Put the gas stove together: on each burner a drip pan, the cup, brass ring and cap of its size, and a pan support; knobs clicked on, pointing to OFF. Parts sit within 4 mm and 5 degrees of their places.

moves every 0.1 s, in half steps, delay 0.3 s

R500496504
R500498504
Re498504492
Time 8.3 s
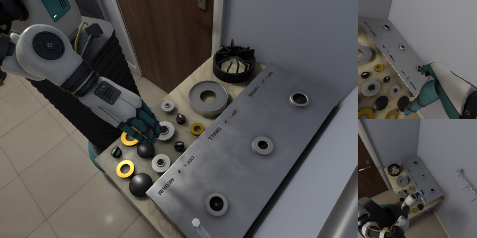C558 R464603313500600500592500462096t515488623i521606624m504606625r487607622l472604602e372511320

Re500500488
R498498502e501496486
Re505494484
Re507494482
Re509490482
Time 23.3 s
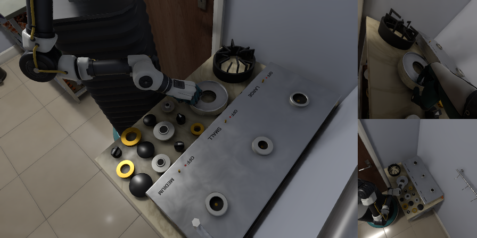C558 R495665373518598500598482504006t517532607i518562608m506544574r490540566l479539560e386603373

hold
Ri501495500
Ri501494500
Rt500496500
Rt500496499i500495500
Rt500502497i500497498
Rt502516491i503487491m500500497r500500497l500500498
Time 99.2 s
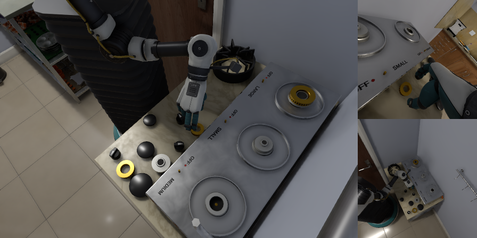C558 R500653344499600499457498410066t515507624i523588625m506588625r490540566l479539559e437613399

hold
hold
hold
R500496502
hold
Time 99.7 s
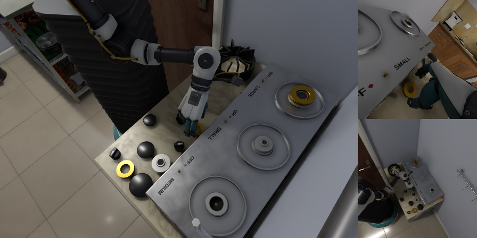C558 R500657342499600499452498412065t515507624i523587625m506587625r490540566l479539559e439613397

R502496502
R502496502
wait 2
R498520506t500505500i500495500m500495500
R496542508
R494544506t500505500i500495500m500495500
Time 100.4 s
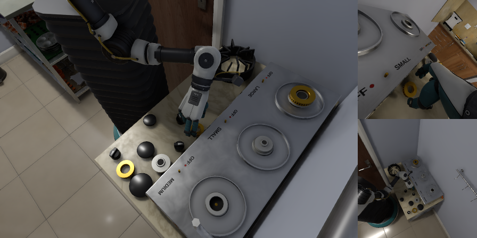C558 R501657342499600499452498412065t515507624i523587625m506587625r490540566l479539559e439613397

R498528502t500502500i500499500m500499500
R500514500t500507500i500497500m500497500r500500499l500501499
R500502502t500502500i500499500m500499500r500499500l500501500
Rt500508499i500495500m500495499r500500499l500500499
Rt500499500i501500500m500499500r500500501l500500501
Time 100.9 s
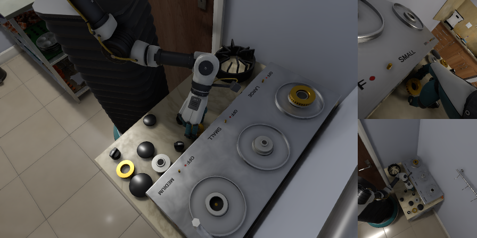C558 R500666343499600499452498412054t515512624i523581625m506582625r490540566l479539559e439613397

hold
Rt500503500i500495500m500496500
Rt500504500i500495500m500495500
Ri500495500m500495500
Rt500501500i500499500m500501500
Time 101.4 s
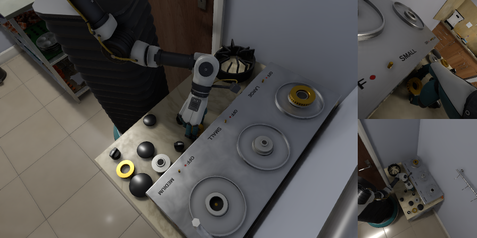C558 R500666343499600499452498412048t515516624i524578625m506578625r490540566l479539560e439613397

Rt500507499i499497499m500498499r500500499l500500499
Rt501513498i499494499m500495498r500500497l500500497
Rt501516497i499492499m500493498l501500497
Rr500500497
R498488500498500500500t501516498i499492499m500492499r500500497l501501498
R500474500l500500498
R500456504500498500500i499491499r500500497l500500498
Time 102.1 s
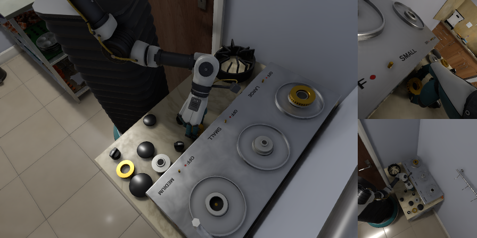C558 R500666343499600499452499412041t515519624i524575625m506575625r490540564l479539557e439613398

R498438508500494500500t501515497r500500497l500500498
R502422510500482500500
R512406512500468500500r500501497l500501498
R534404501500460500500
R559418480498458500500
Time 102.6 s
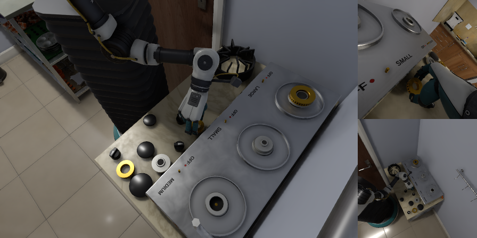C558 R500657343499600498455498410041t515519625i524575626m506575625r490540559l479540554e438613399

R583438457498460500500r500501499l500501499
R594458443500466500500
R598472434500470500500
R600482432500472498500r499501499l500500499
R598492434500472498500
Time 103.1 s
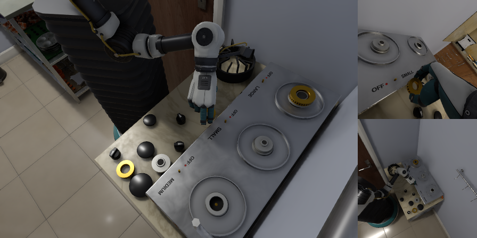C558 R514637338500600498489498401041t515518624i524575626m506575625r490541557l478541552e447609393

R596500435500468498500
R584510445500468498500
R569516458498468498500
R543514474498476498500
R516506491
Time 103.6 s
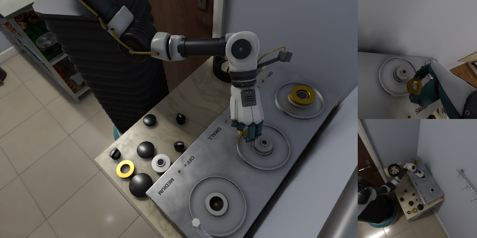C558 R540635320500600498516499401041t515518624i524575626m506575625r490542556l478542551e465594380

hold
hold
R498496502500500498500
hold
hold
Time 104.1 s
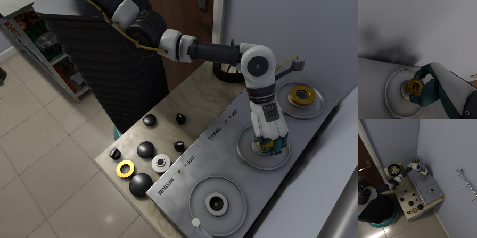C558 R547638315501600498529498404041t515518624i524575626m506575625r490542556l478542551e468590378

hold
hold
hold
R496496504
hold
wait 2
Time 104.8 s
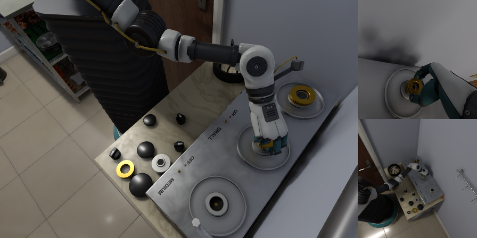C558 R547638315501600498529498404041t515518624i524575626m506575625r490542556l478542551e468591378

hold
R500498502
R500500502
R498504502
R498506504
R498506504
R498506502
R498506502
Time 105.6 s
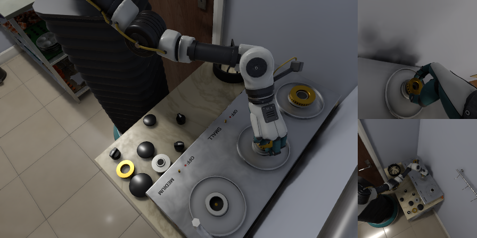C558 R547639315501600498529498404041t515518624i524575626m506575625r490542556l478542551e468591378

R498504502
hold
Rt502516497r500501500
hold
hold
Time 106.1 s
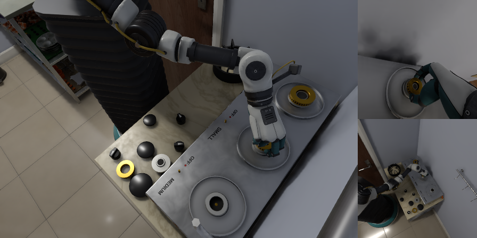C558 R548642315501600498529498404041t515518624i524575626m506575625r490542556l478542551e468590378

R498498502t501508499i500496499m500497499
R498494502t499500500i500500501m500499500r500499500
R498478502t500498500i500502500m500502500
R494462504t500496500i500504500m500504500
R472464513500498500500t500491500i500511499m500510500r500499502l500499501
R445480526500494500500t500488500i500512500m500512500l501498505
R419496535500490500500t500492500r500499506l501499504
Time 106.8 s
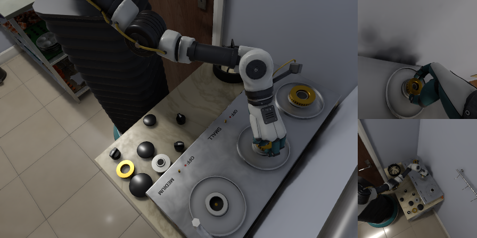C558 R547638315501600498529498404046t515516624i524577626m506577625r490542556l478542551e468591378

R403502541500488500500i500503500m500504500r500499504l501498504
R394508544500488502500l501499504
R392510548500486502500r500500502l500500504
R390512550500484500500r500500502
R388516550500484500500r500500502l500500502
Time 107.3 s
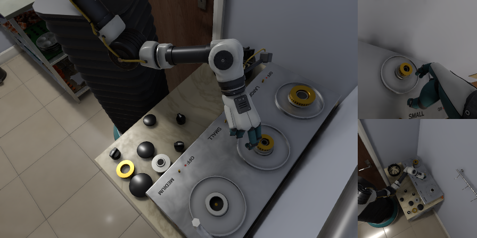C558 R527637324501600498537497407068t515505624i524589626m506589626r490540562l479539556e446607381

R388520550500482502500r500500502
R390524550502480502500r500500502
R392528550502478502500r500500502
R394530548500478500500
R396536550500478500500
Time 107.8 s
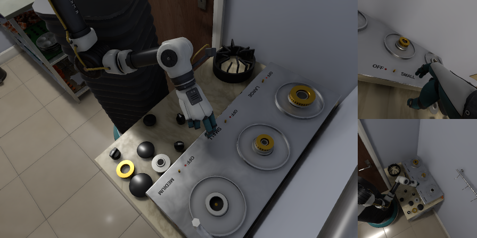C558 R498642336501600498551498414068t515505624i524589626m506589626r490540565l478539560e412616385

R398538548500478500500
R398540548502478502500
R400540548502480502500
R413534541500486502500
R433524532500490500500
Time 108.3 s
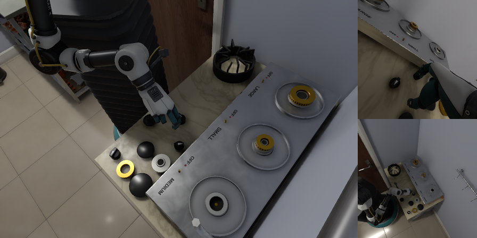C558 R471652348501600498567498426068t515505624i524589626m506589626r490540566l478539560e376608389

R463512519
hold
hold
hold
hold
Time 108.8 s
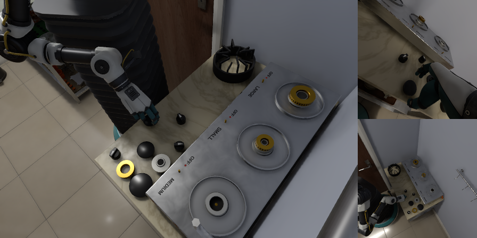C558 R455658355502600499573498431068t515505624i524589626m506589626r490540566l478539560e360599393

hold
hold
R504500500
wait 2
R504498502
hold
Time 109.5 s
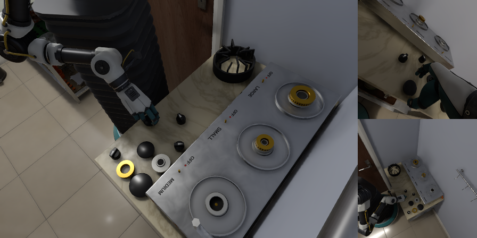C558 R456658355501600499572498431068t515505624i524589626m506589626r490540566l478539560e361599392

hold
R502518502t500504500i500496500m500495500
R502538500
R502540500500498502500t500504500i500496500m500495500
R502530502t500504500i500496500m500496500
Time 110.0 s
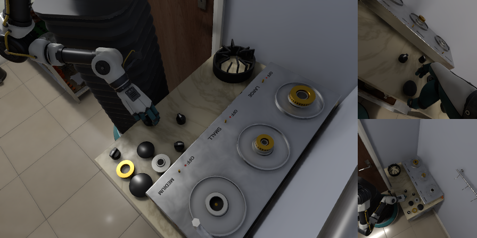C558 R456659355501600499572498431066t515506625i524588626m506588626r490540566l478539560e361600393

Rt500501500i499500500m500499500
R502504502t500505500i499498500m500497499r500500499l501500499
Rt500502500i500498500m500499500r500500501l501500500
Rt500505500i500497500m500497500r500500499l500500499
Rt501511499i500494499m500494499r500500497l500500498
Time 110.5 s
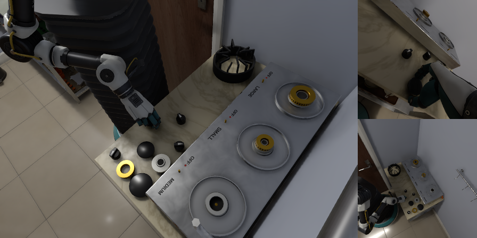C558 R456666355501600499573499432056t515511625i523583626m506582625r490540566l479539560e363601395

Rt500501500i500499500m500501500r500500501l500500501
Rt500505500i500495500m500495500r500500501l500500501
Rt500499500i500495500m500500501r500500502
hold
Rt500504500i500499500m500499500
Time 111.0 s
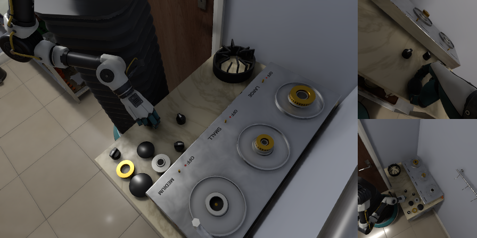C558 R456666355501600499573499432048t515515624i523578626m506578625r490540566l479539560e363601395

Rt501510499i500498500m500496499r500500498l501501498
Rt501516498i500495499m500493498r500500497
Ri499494499r500500497l501500497
Rt501515498i499492499m500492498r500500497l501500497
Rr500500497
Rr500500497l500500498
